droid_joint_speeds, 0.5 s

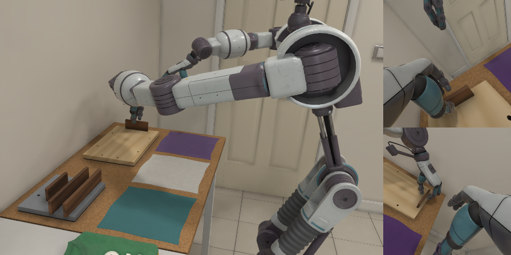R joints 90 85 -79 122 58 -55 48, 611 -428 219, 0 2 -100, 100 -2 0, 119, tips 21 -14 152, 30 130 154, 6 130 155. L joints 91 -5 -82 45 104 -53 -55, 781 -318 85, 1 -10 -100, 3 99 -10, 28, tips 21 -34 153, 30 -82 155, 6 -82 154. Torso joints 503. Base. Camera 209 1259 697, 17 -92 -36, -98 -20 6

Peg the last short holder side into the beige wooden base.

[0.00, 0.00, 0.00, 0.00, 0.00, 0.00, 0.00, 0.00, 0.000, 0.000, 0.000, 0.000, 0.000, 0.000, 0.000, 0.000, 0.000, 0.11, 0.38, -0.07, 0.56, -0.19, 0.13, 0.62, 0.77, 0.000, 0.000, 0.000, 0.000, 0.000, 0.000, 0.000, 0.000, 0.000, 0.000, 0.000, 0.000, 0.000]
